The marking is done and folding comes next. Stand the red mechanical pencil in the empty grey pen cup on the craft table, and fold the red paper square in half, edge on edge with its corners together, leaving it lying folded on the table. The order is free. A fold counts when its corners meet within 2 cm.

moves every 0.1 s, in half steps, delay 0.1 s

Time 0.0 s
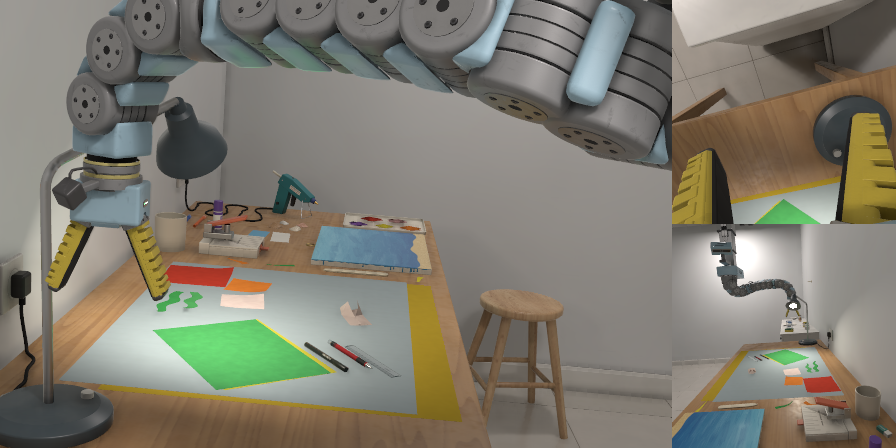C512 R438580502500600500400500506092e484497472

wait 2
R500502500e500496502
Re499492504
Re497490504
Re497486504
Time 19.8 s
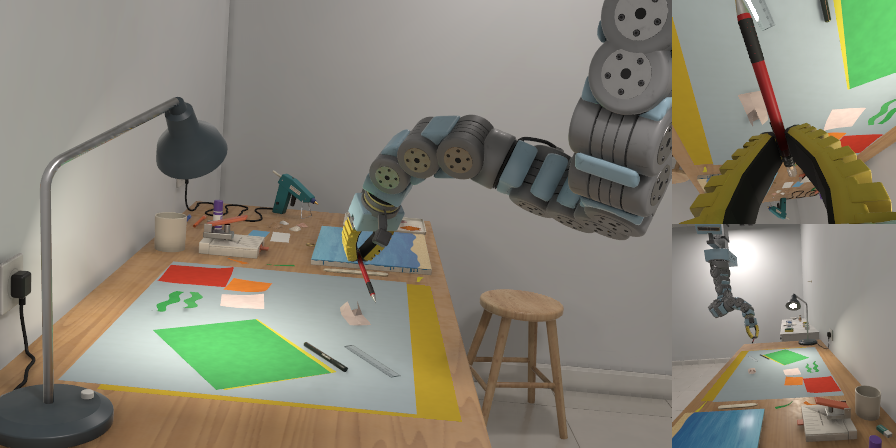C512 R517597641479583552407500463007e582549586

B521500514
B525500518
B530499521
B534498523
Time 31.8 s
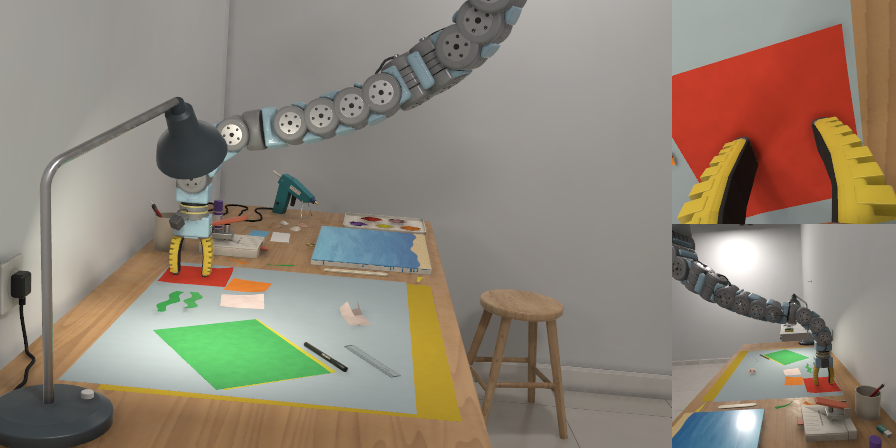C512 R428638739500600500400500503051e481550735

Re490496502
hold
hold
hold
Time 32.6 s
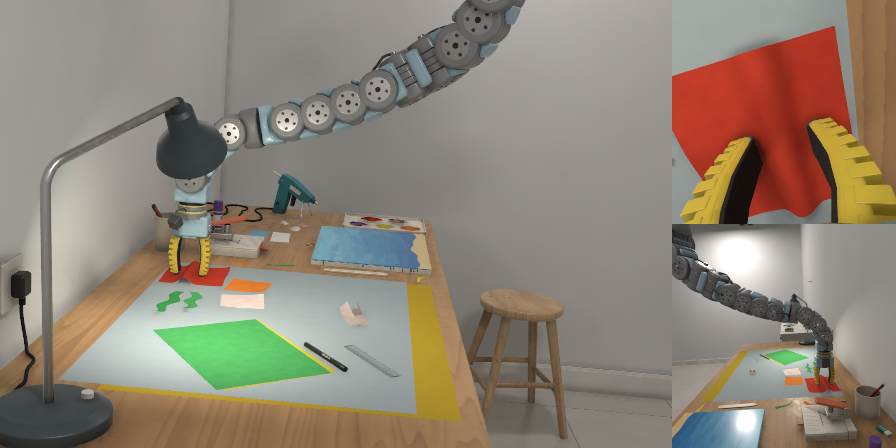C512 R427638739501600500400501503040e479549736

R508510499499500498496
hold
hold
hold
hold
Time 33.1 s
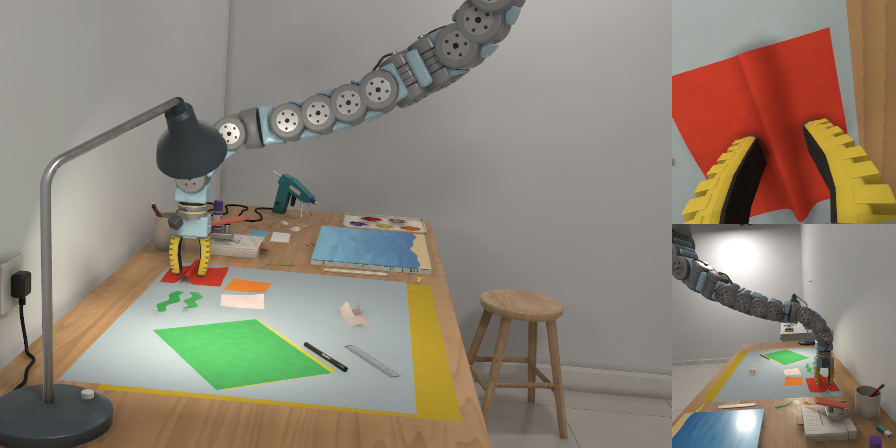C512 R427638739501600500400501503036e479549736

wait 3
R508488499502500499514
R510468498
R519464498500500500500e534516483
R522470501e535518481
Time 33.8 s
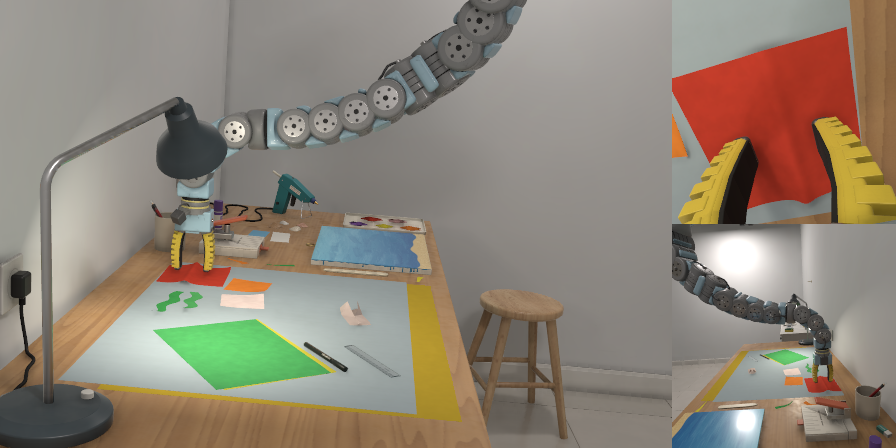C512 R429634738500600500400500503051e482552734

R522488499e522512486
R507496497500500500500e505502496
hold
hold
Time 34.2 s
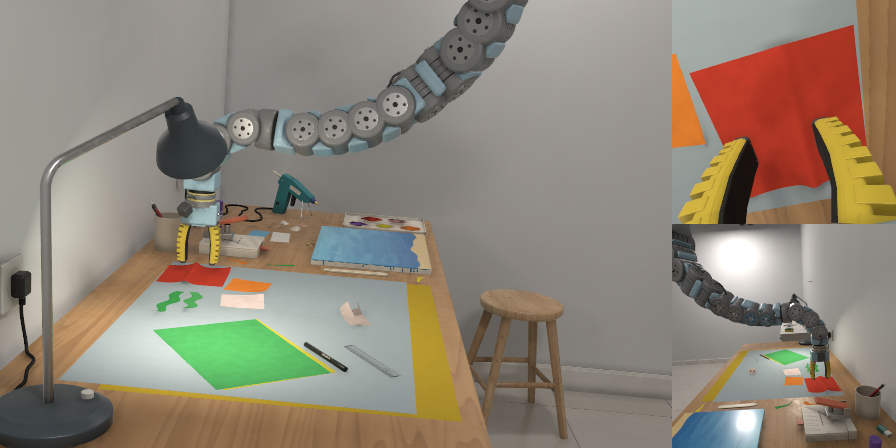C512 R432631738500600500400500503051e488554731

hold
hold
R494520501
R487536501
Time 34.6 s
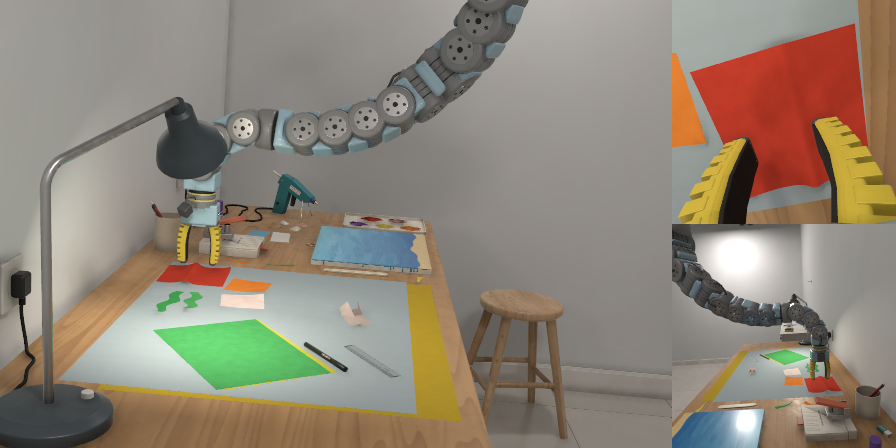C512 R432631738500600500400500503051e488554731

R490530502499500498500
R494518502
R500516500
R500514500
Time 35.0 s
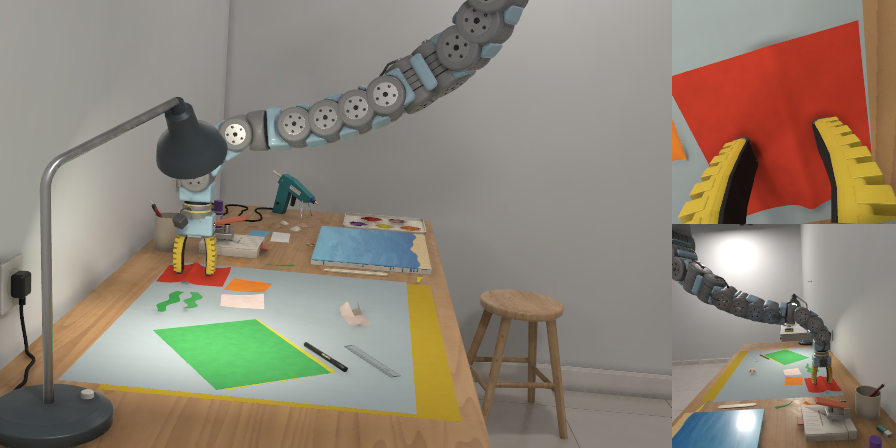C512 R430638738501600500400501503051e483551735

hold
hold
hold
R502508499500500500490
R502508499500500500490
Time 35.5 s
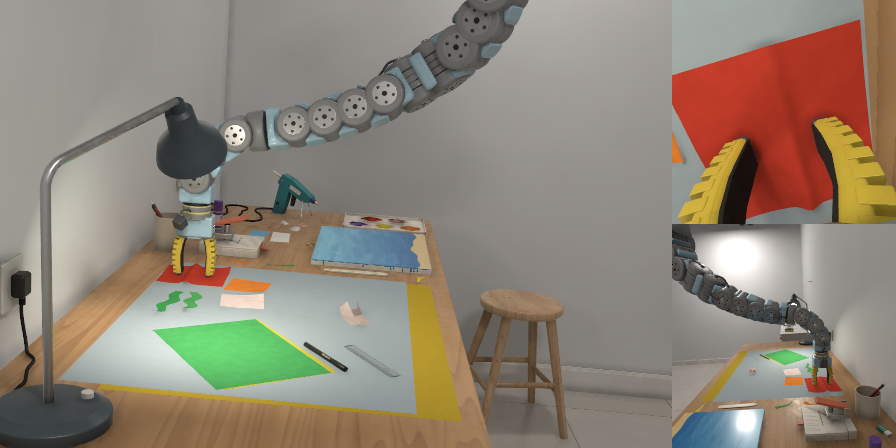C512 R430638738501600500400501503051e482551735

R502510499500500500490
hold
hold
hold
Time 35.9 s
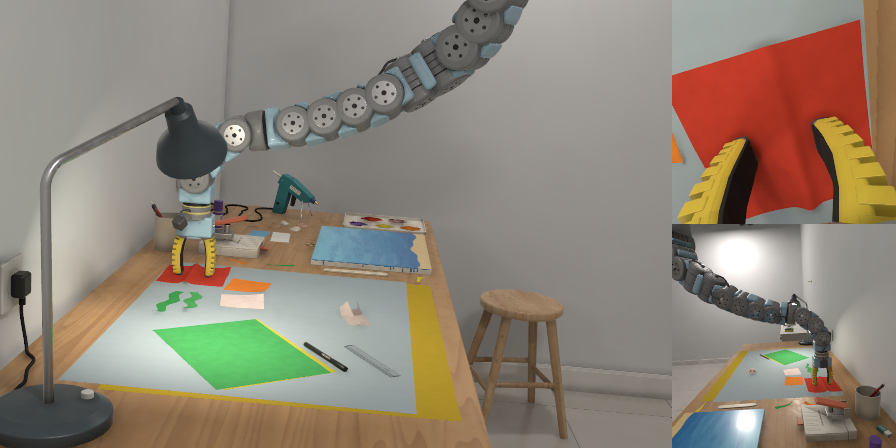C512 R430638738501600500400501503051e482551736

R506510499500500500490
hold
hold
hold
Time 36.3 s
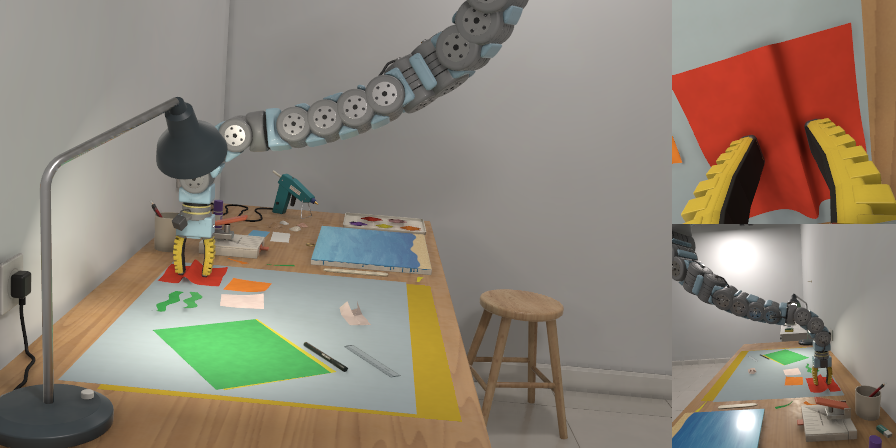C512 R430638739500600500400500503037e483551735

hold
R504510498499500498497
hold
hold
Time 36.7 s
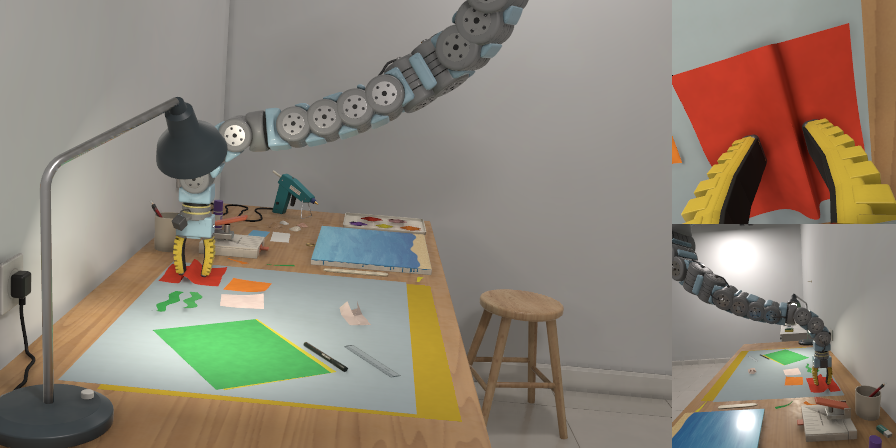C512 R429638739501600500400501503035e482550736

R508510499500500500500
hold
hold
R506510499499500498490
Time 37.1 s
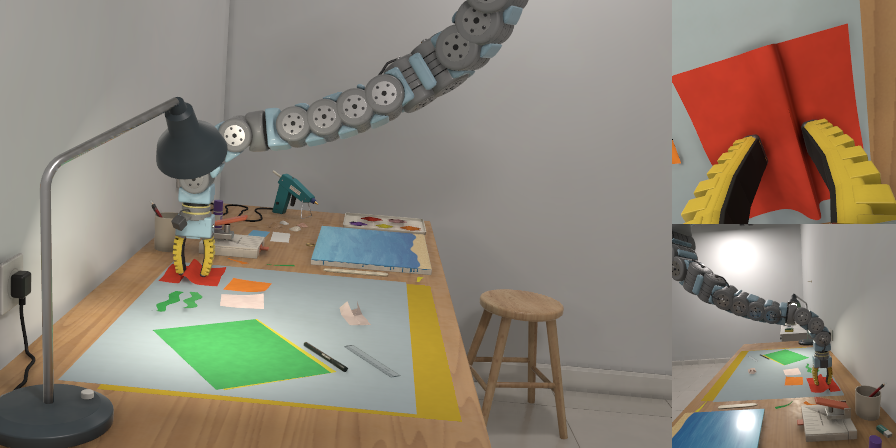C512 R429638739500600500400500503035e482551735

R506510499499500498490
R506510499500500500490
R508510499500500500490
hold
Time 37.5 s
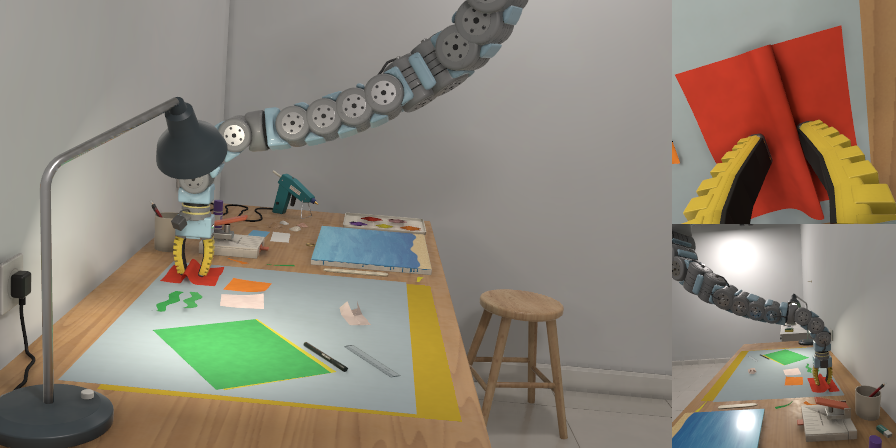C512 R429638739500600500400500503025e482551735

R504508498
hold
hold
R504510498499500498490
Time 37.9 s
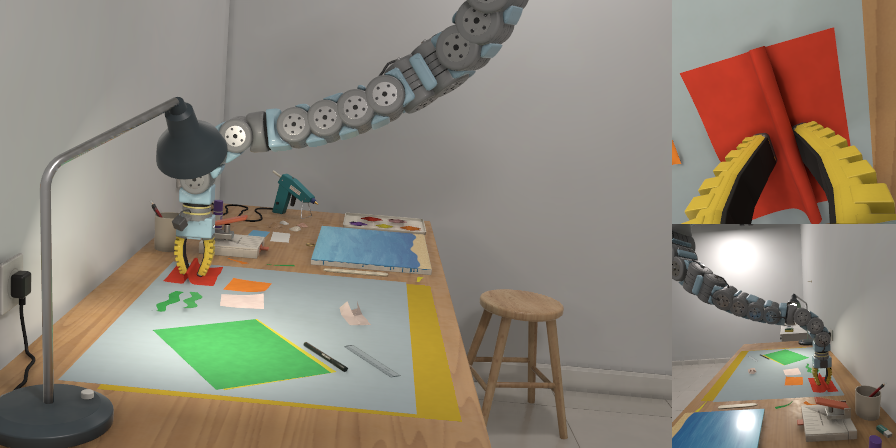C512 R430638739500600500400500503019e483552735

R504510498499500498490
R504508500500500500494
R506508499500500500495
hold
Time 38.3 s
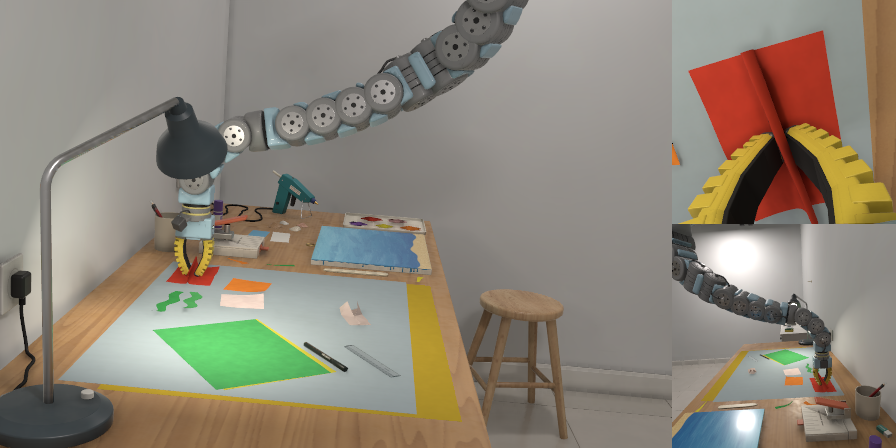C512 R430639739500600500400500503003e482551736

hold
hold
hold
R503498497501498506500e523518488
R501482497500498515500e548532475
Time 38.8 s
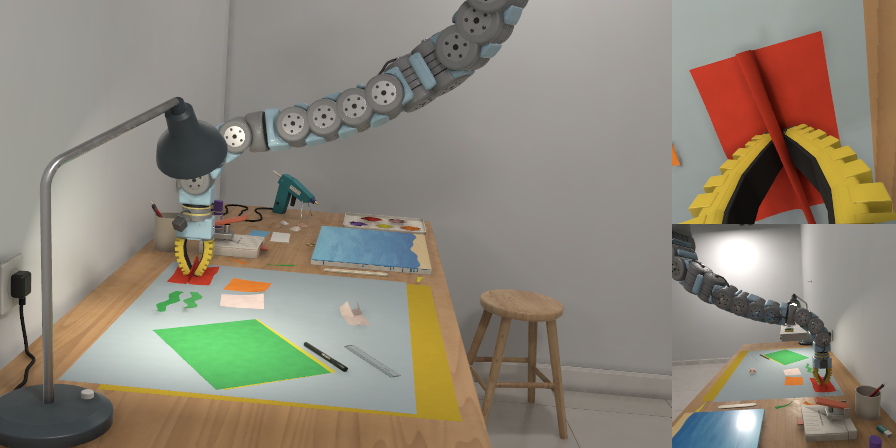C512 R429639739500600500400500503002e484553735

R501472497500500520500e557528467
R496470500501500523500e557524456
R496474500501500528500
R496476502500502530500
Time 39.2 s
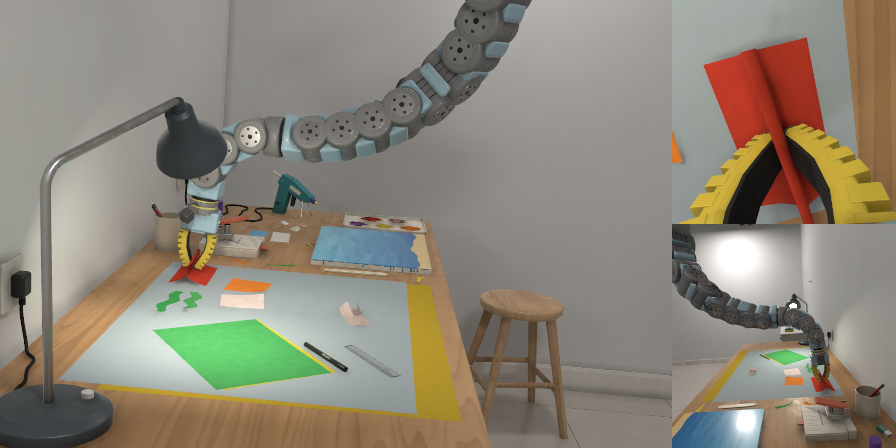C512 R429633738484599500401484502002e497559726

R497478503502502534500
R494478501503500542500
R497484499502500549500
R496486502504500555500e588552458
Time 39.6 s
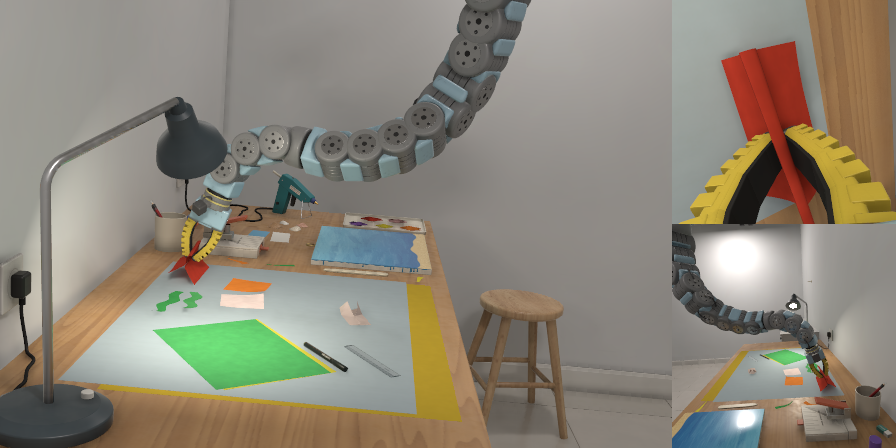C512 R428628738457590500410457503002e511567716

R497484503505500557500e587554465
R498484501502502556500e580552474
R501490502502502551500
R505498502502502540500
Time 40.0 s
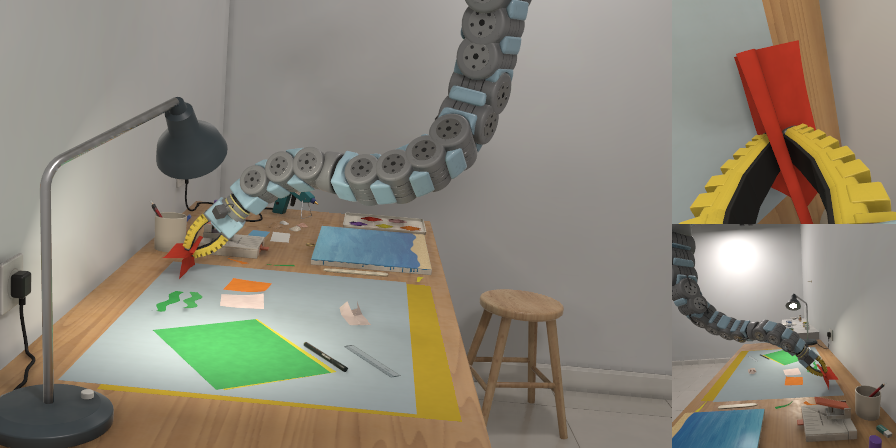C512 R427625738429570501430429502002e524575711

R516508502503502527500
R520514502502500514500
R525524498
R528524499499500498500
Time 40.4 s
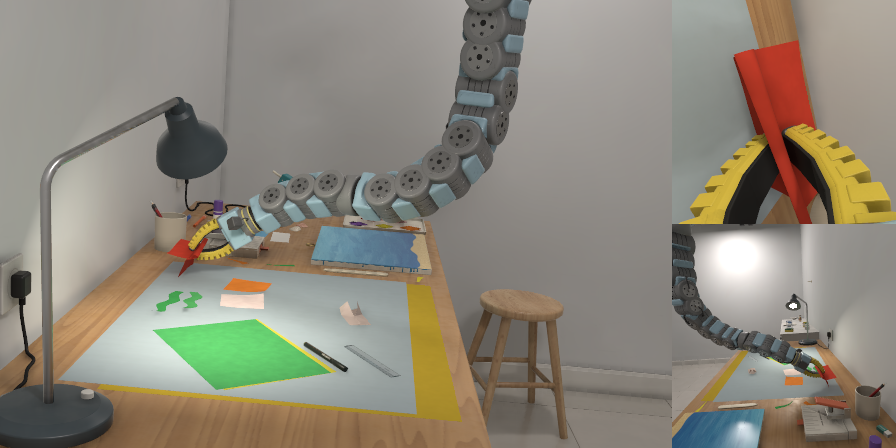C512 R430626739416554502446416501002e535583712

R529522496499502494500
R525520498500500480500
R519518498500500465500
R514514503498500455500
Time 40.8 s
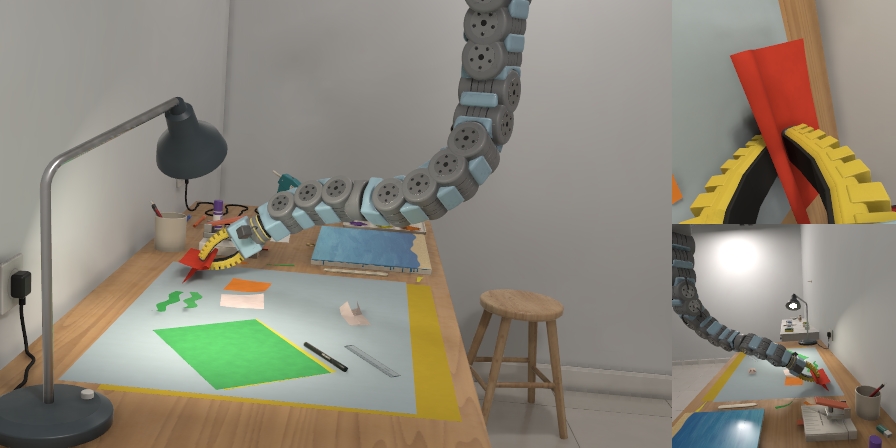C512 R437632738422562502438422502002e535581708

R516514502498500449500
R517514504500500444500
R512510502499500442500
R506508504498500444500
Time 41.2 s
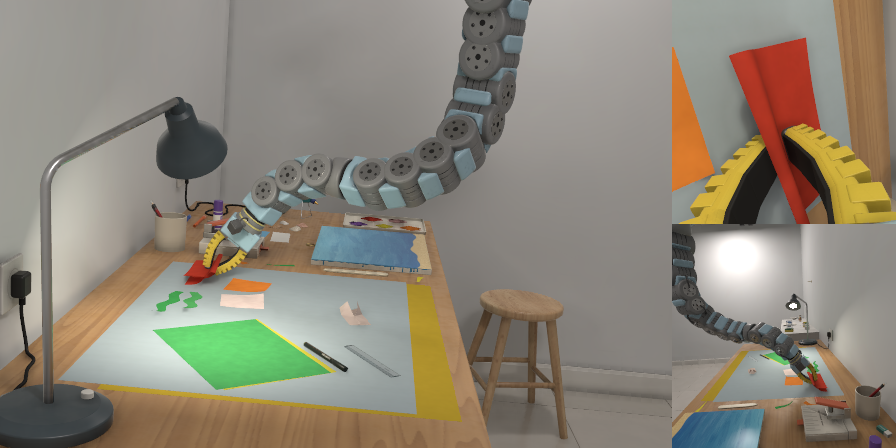C512 R440635737445584501416445502002e525574709

R508508503499500446500
R508506503498500451500
R506504504498500455500
R504504505499500463500
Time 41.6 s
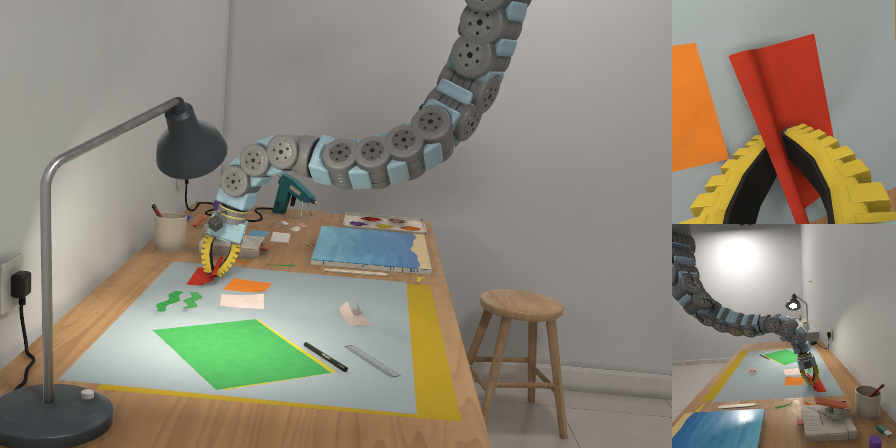C512 R441637737480598501402480503002e507566718

R502506506499500477500
R505506502498500486500
hold
R502502499
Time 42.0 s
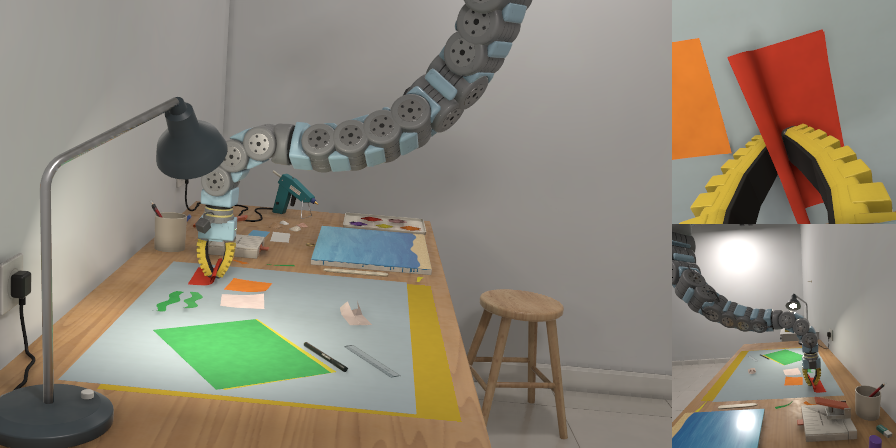C512 R442639738499600500400499503003e497560726

hold
hold
R502502499500500500525
hold
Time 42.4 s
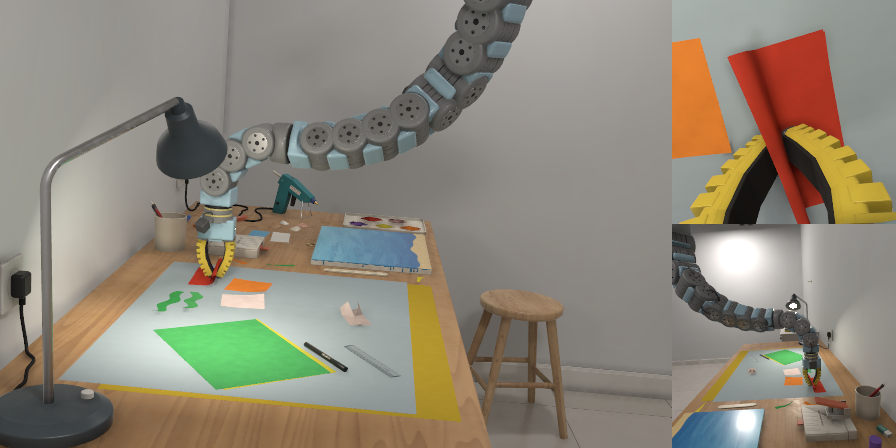C512 R442639738500600500400500503003e496560727

hold
hold
R502490499
R502468499
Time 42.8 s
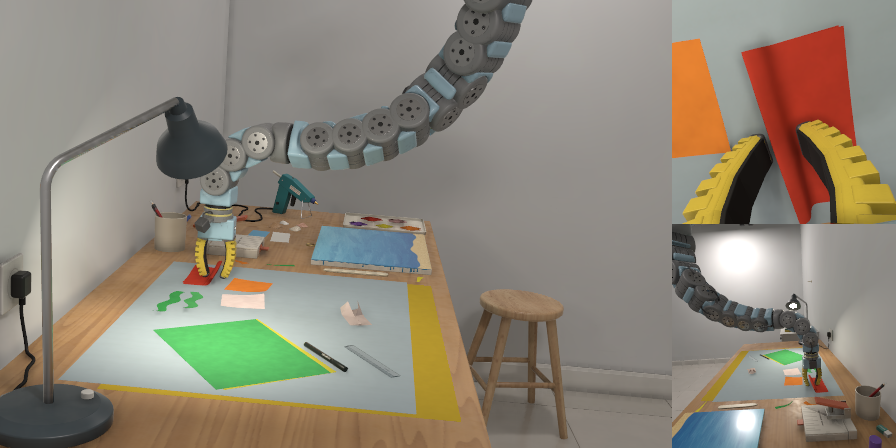C512 R442638738500600500400500503027e496560727

R498452501500492500500
R498452501500478500500
R500462500499456498500
R496474502500434500500
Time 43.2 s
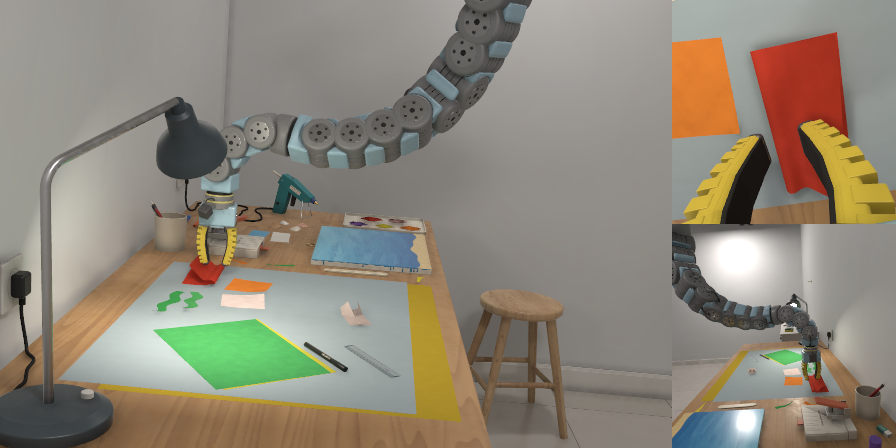C512 R442629738500600499400500491029e497556723

R494484502502420499500
R499490498502414499500
R499492498500414500500
R498494501499414498500
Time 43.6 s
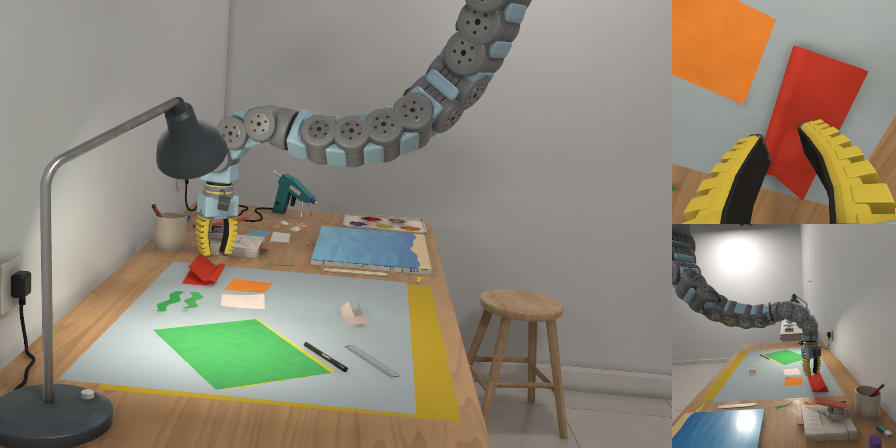C512 R441625738500600500419500442029e496555722

R496494502500416500500
R496494502500418500500
R500496500500430500500
R498496501500446500500
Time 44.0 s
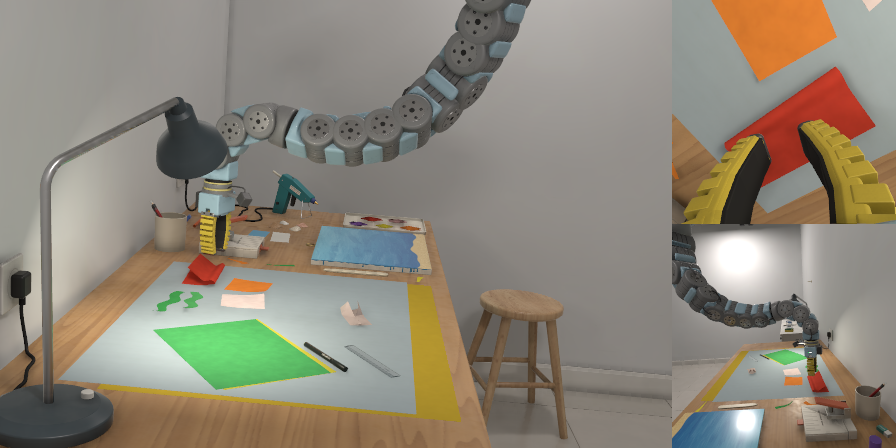C512 R441624738500600500470500405029e496555723

R499498498500466500500
R499498498500486500500
hold
hold
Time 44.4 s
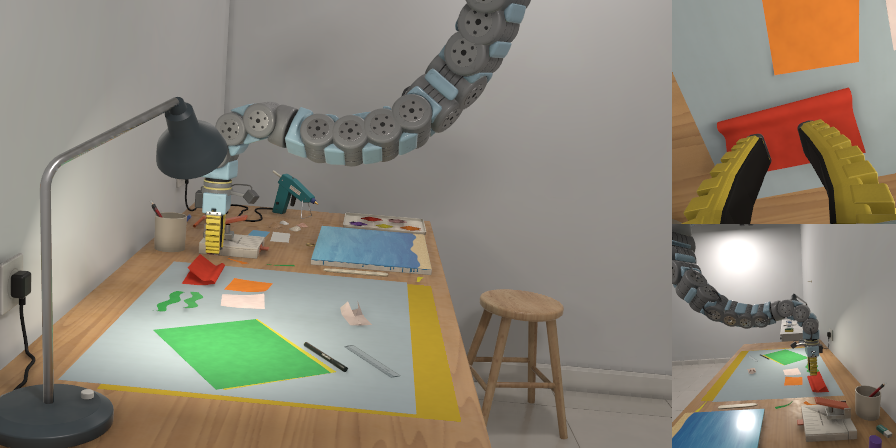C512 R441623738500600500497500400029e495555723

hold
R494526502500500500483
R491552504
R493558503
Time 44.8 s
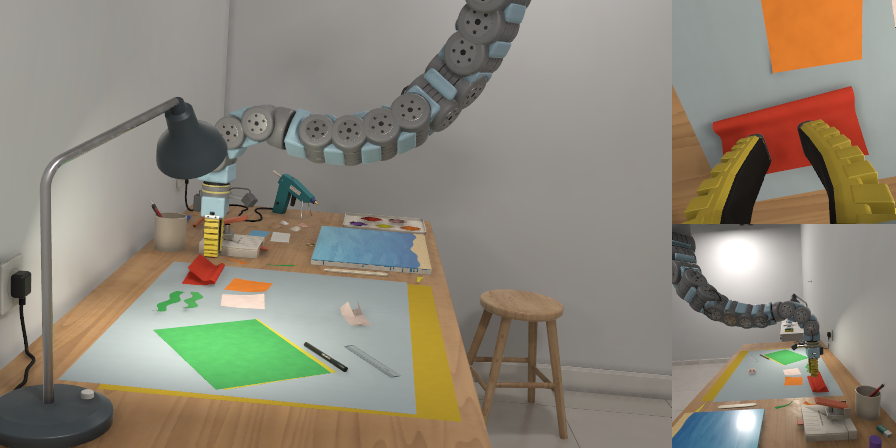C512 R440627738500600500497500400025e495555724

R490550502501500502500
R494538502
R499528503
R503520501
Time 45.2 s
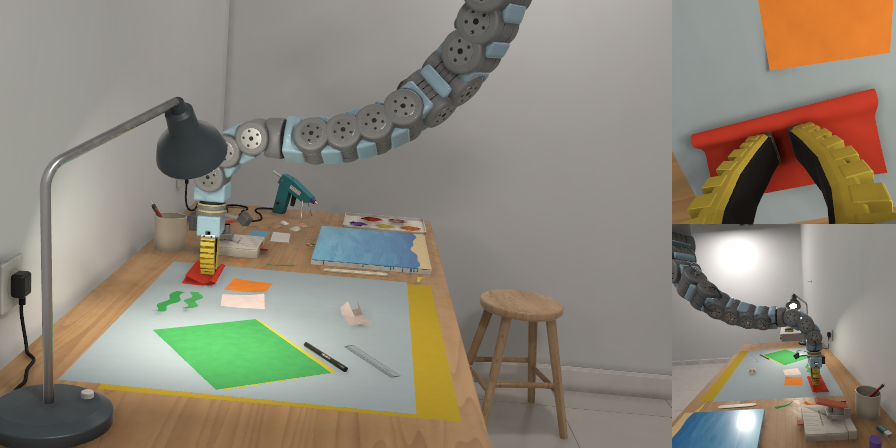C512 R438637739501600500497500400013e493557729

R500516500
hold
R502512499500500500496
hold
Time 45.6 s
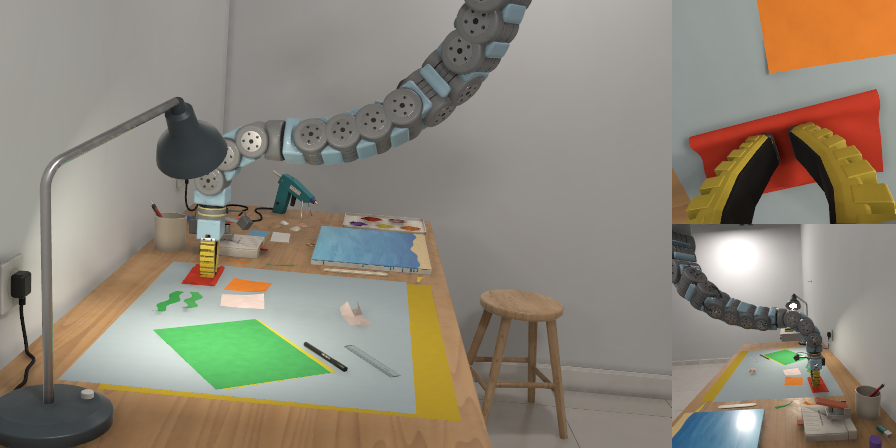C512 R438639739500600500497500400013e493558730

hold
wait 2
R502500499
hold
hold
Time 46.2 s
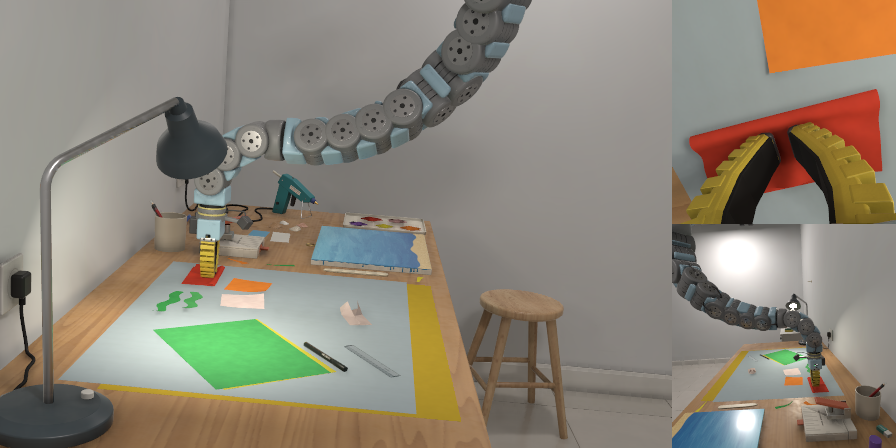C512 R438638739500600500497500400012e493558730

R500502500
hold
R500500500
hold
hold
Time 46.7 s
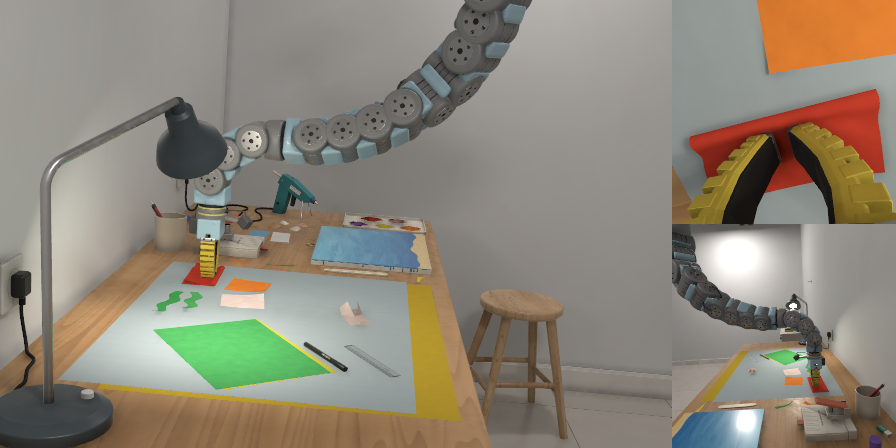C512 R438638739500600500497500400012e493558730

hold
R500502500500500500540
R502506499500500500540
R502510499500500500540
R504514498500500500540
